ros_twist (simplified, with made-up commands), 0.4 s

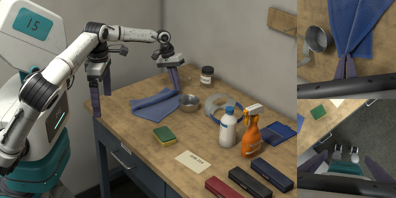R 304 25 1184, 0 0 -100, 0 -100 0, 128. L 500 601 921, 29 -14 -95, -86 39 -32, 4. Camera 692 -1199 1981, -16 84 -53, 99 17 -2

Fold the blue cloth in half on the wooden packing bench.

right_twist: {linear: {x: 0.000, y: 0.000, z: 0.000}, angular: {x: 0.00, y: 0.00, z: 0.00}}
right_gripper: {position: 0.128}
left_twist: {linear: {x: 0.015, y: -0.006, z: -0.019}, angular: {x: -0.02, y: -0.03, z: 0.00}}
left_gripper: {position: 0.028}
